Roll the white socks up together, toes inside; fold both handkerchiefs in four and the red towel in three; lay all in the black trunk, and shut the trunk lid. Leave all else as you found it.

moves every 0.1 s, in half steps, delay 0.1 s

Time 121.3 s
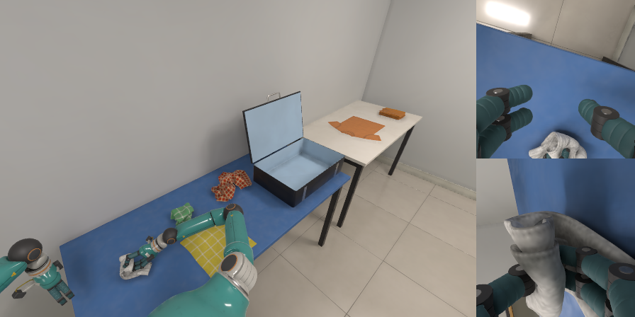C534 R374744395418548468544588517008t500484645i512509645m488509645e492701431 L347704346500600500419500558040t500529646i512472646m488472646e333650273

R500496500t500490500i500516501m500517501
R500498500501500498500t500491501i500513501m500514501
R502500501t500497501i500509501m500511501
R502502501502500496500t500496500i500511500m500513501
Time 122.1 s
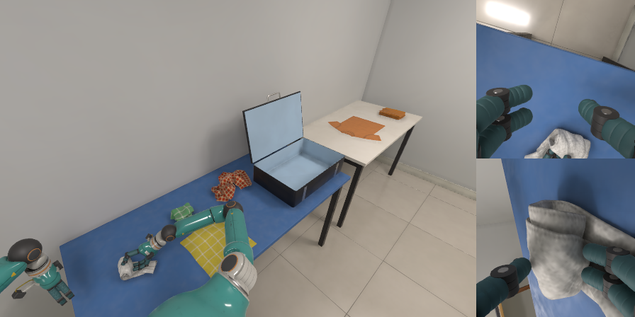C534 R376742396422555470551583520046t500469646i512533646m488532646e492698432 L347704346500600500419500558040t500529646i512472646m488472646e333650273

R526502511510500476500i500506500
R522492509511500470500m500508501
R517476507515500463500i500502501m500505501
R512462504516500456500t500502500i500499501m500500501
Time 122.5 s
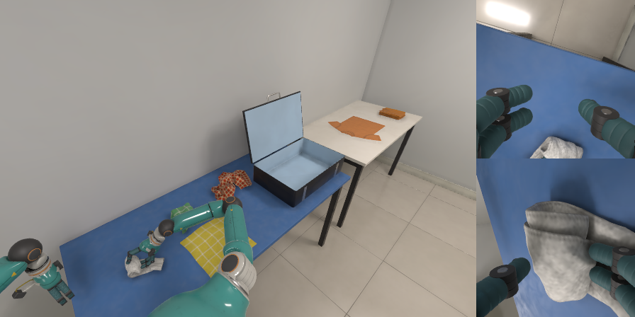C534 R381742398435571474566570526053t500469646i512538646m488539646e491691432 L347704346500600500419500558040t500529646i512472646m488472646e333650273

R504452502519500451500i500491500m500489500
R496448498520500449500t500509498i500494499m500493499
R485444494521500450500t500501500i500498500m500498500e396428466
R480444492521500450500i500496500m500495500e385432452
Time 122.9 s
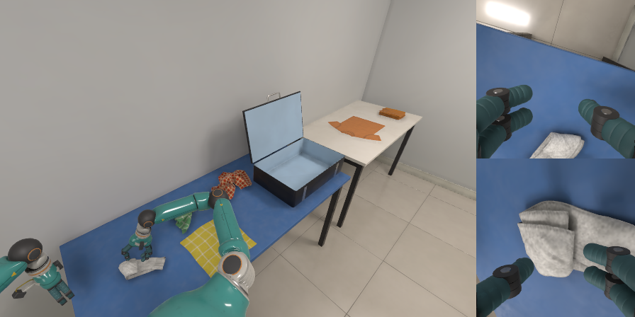C534 R382731398468594487587534534042t500474645i512532646m488533646e471674428 L347703346500600500419500558040t500529646i512472646m488472646e333650273

R476444490520500449500t500509498i500491499m500490499e386436438
R479450489518502453500t500499500i500497500m500497500
R486466493513500471500i500499500m500499500
R496490498506500489500t500494501
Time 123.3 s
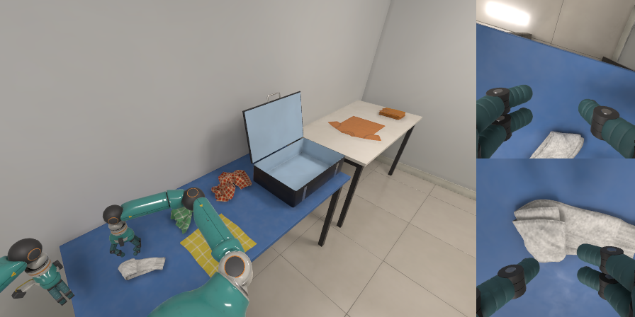C534 R378721396498600499593503537035t500475645i512527646m488528646e453664418 L347704346500600500419500558040t500529646i512472646m488472646e333649273

R501500503
hold
R498504499501498498500t500504500i500497500m500496500
R490516493506494489500i500496500m500495500
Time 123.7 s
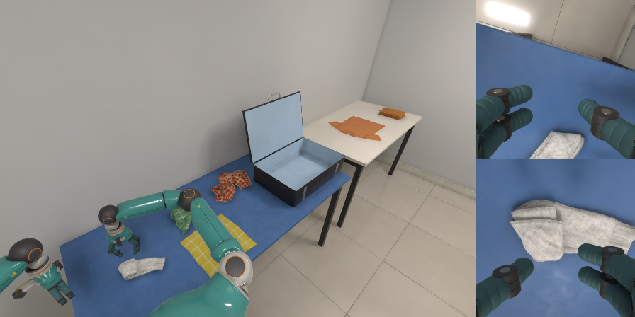C534 R378721396500600500593500537039t500471645i512528646m488528646e450663416 L347704346500600500419500558040t500529646i512472646m488472646e333650273

R481528485513488480500
R475534483515484476500t500507498i500495499m500494499
R475534483516484474500t500501500i500499500m500499500
R477534484516484474500t500507498i500495499m500495499
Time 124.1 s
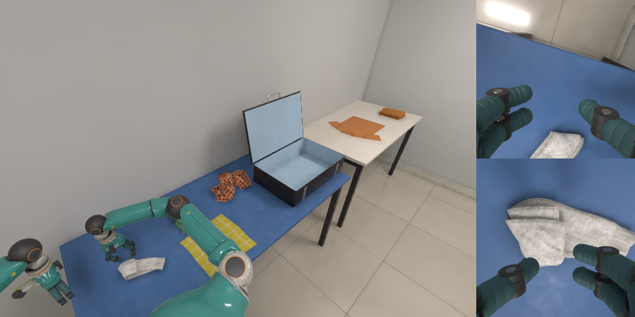C534 R374728393517598511587480545027t500478644i512522646m488522646e436666404 L347704346500600500419500558040t500529646i512472646m488472646e333650273

R476534481515484476500t500498501i500501501m500501501
R478534482513484475500t500497501i500501501
R479534484514484478500
R484534487511488483500
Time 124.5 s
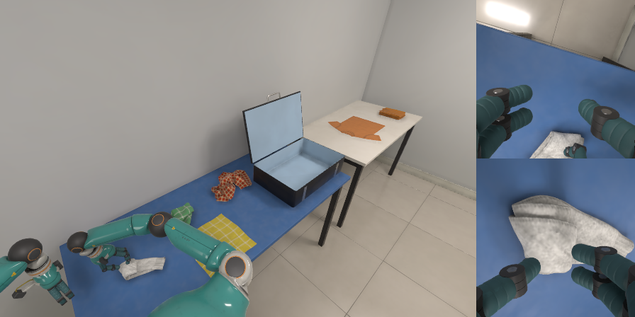C534 R369735390532592523575460552029t500477645i512523647m488522647e424673387 L347704346500600500419500558040t500529646i512472646m488472646e333650273

R489536492509492487500m500501500
R493536496
R497536496502498496500
R498536499
